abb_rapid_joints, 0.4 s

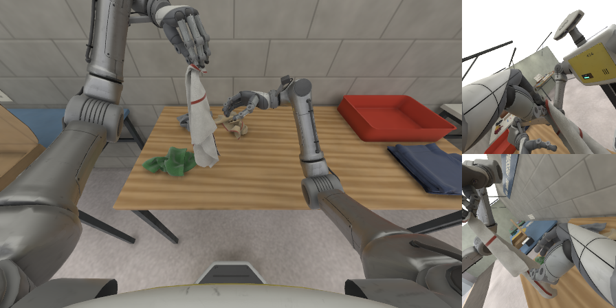R joints 43 14 -2 98 89 -87 40, 611 1 302, -61 73 -31, 77 64 0, 38, tips 14 23 134, 25 77 136, 7 77 135, -11 78 132. L joints 73 31 -7 76 136 -110 -41, 567 86 482, -37 -44 -82, 53 62 -58, 0, tips 16 -38 135, 25 -53 135, 9 -54 137, -12 -51 131. Torso joints 727. Base. Head 0 49. Camera 136 1 623, 66 0 -75, 0 -100 0
T_ROB_R: MoveAbsJ [43.0,13.9,-1.8,98.4,89.3,-87.3,39.9], vmax, fine, tool0;
T_ROB_R: g_MoveTo 37.7;
T_ROB_R: Set_thumb [14.1,23.4,134.0];
T_ROB_R: Set_index [24.6,77.2,135.6];
T_ROB_R: Set_middle [6.5,77.4,135.1];
T_ROB_R: Set_ring [-11.3,78.0,131.6];
T_ROB_L: MoveAbsJ [73.2,31.4,-7.5,75.8,136.1,-110.3,-40.5], vmax, fine, tool0;
T_ROB_L: g_MoveTo 0.0;
T_ROB_L: Set_thumb [16.4,-38.2,135.2];
T_ROB_L: Set_index [24.7,-53.0,135.4];
T_ROB_L: Set_middle [9.1,-54.3,136.6];
T_ROB_L: Set_ring [-11.7,-51.1,131.0];
Set_torso [727.4];
Set_base [0.0,0.0,0.0];
Set_head [0.1,48.6];

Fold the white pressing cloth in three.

T_ROB_R: MoveAbsJ [43.0,14.0,-1.7,98.3,89.4,-87.4,39.8], vmax, fine, tool0;
T_ROB_R: g_MoveTo 37.6;
T_ROB_R: Set_thumb [14.3,23.8,134.8];
T_ROB_R: Set_index [24.6,76.6,134.9];
T_ROB_R: Set_middle [6.5,77.3,135.3];
T_ROB_R: Set_ring [-11.3,78.3,130.8];
T_ROB_L: Set_thumb [21.4,-77.1,117.0];
T_ROB_L: Set_index [19.5,-32.4,125.5];
T_ROB_L: Set_middle [5.4,-41.1,129.6];
T_ROB_L: Set_ring [-11.7,-51.8,131.0];
Set_base [0.0,0.1,0.0];
